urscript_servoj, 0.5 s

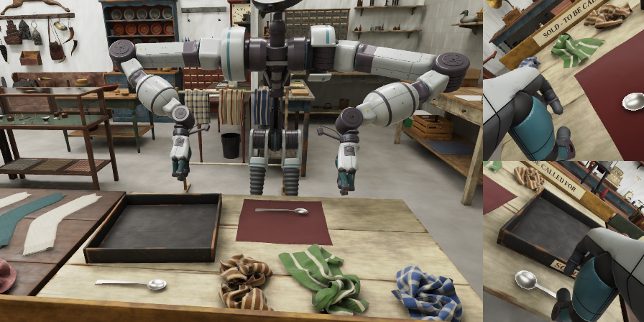R joints -32 94 7 139 9 -51 89, 440 -356 878, 6 0 -100, 100 -2 6, 13, tips 24 34 133, 26 81 135, 9 54 93. L joints 94 69 -108 134 24 -64 86, 529 242 890, 1 0 -100, -100 0 -1, 13, tips 24 -35 134, 26 -82 135, 8 -54 93. Torso joints 513. Base. Camera 1575 12 1402, -93 -11 -36, -11 99 -2
servoj([-0.5582, 1.6471, 0.1284, 2.4337, 0.1539, -0.8820, 1.5582]) # right
rq_move(226) # right
set_thumb([0.024, 0.034, 0.133]) # right
set_index([0.026, 0.081, 0.135]) # right
set_middle([0.009, 0.054, 0.093]) # right
servoj([1.6439, 1.1963, -1.8826, 2.3382, 0.4248, -1.1185, 1.4998]) # left
rq_move(227) # left
set_thumb([0.024, -0.035, 0.134]) # left
set_index([0.026, -0.082, 0.135]) # left
set_middle([0.008, -0.054, 0.093]) # left
set_torso([0.513])
set_base([0.000, 0.000, 0.0000])

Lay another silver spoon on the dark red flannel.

servoj([-0.6115, 1.6690, 0.1527, 2.4284, 0.1016, -0.8895, 1.6169]) # right
rq_move(232) # right
set_thumb([0.024, 0.035, 0.133]) # right
set_index([0.026, 0.079, 0.135]) # right
set_middle([0.008, 0.054, 0.093]) # right
set_index([0.026, -0.081, 0.135]) # left
set_middle([0.008, -0.054, 0.092]) # left
set_base([0.000, 0.000, 0.0001])
